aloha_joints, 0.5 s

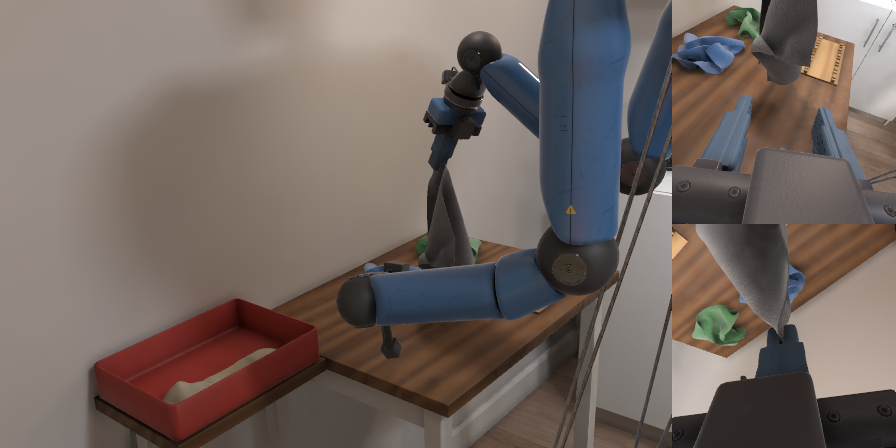R joints -22 8 124 -10 -109 -138, 496 -89 321, 41 -1 -91, 39 90 17, 2. L joints 17 -10 86 75 -86 -103, 407 93 158, 29 -92 -28, -95 -30 0, 57. Torso joints 790. Base. Camera -374 1051 702, 67 -67 -33, -72 -70 -5
[0.302, -0.172, 1.504, 1.301, -1.499, -1.800, 0.60, -0.378, 0.141, 2.160, -0.171, -1.901, -2.411, 0.02, 0.790, 0.000, 0.000, 0.000]

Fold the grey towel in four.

[0.302, -0.176, 1.508, 1.301, -1.499, -1.801, 0.60, -0.368, 0.152, 2.149, -0.153, -1.907, -2.503, 0.00, 0.790, 0.000, 0.000, 0.000]
